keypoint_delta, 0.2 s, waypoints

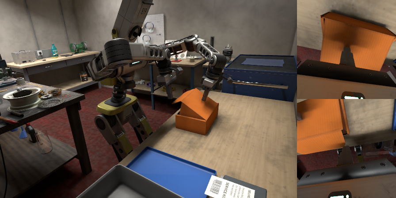R 89 338 861, 15 99 -4, -53 5 -84, 0. L 275 379 907, -23 96 15, -54 0 -84, 0. Base. Camera 508, -2 37 93, 100 6 0

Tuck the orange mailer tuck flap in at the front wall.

R521498550508498486508497486 L501502502499499498499499498 B500500500
